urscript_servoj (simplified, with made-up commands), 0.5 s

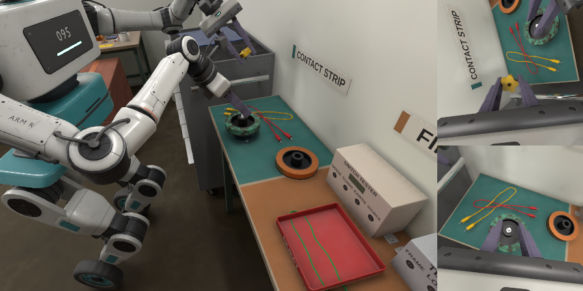R joints 66 11 -67 93 -139 79 41, 571 69 800, 53 31 -79, 51 -86 0, 39. L joints 74 43 -52 107 -123 97 148, 583 219 913, 56 -2 -82, -82 -15 -56, 37. Torso joints 215. Base. Camera 583 -552 1176, -12 76 -64, 99 9 -7
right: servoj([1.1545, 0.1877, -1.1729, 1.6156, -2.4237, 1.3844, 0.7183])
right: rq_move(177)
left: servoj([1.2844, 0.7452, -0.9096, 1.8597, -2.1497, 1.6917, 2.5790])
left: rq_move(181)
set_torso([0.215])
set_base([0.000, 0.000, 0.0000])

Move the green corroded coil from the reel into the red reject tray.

right: servoj([1.0939, 0.1962, -1.2133, 1.5949, -2.4795, 1.3131, 0.7248])
left: rq_move(255)
set_base([0.000, 0.000, 0.0001])
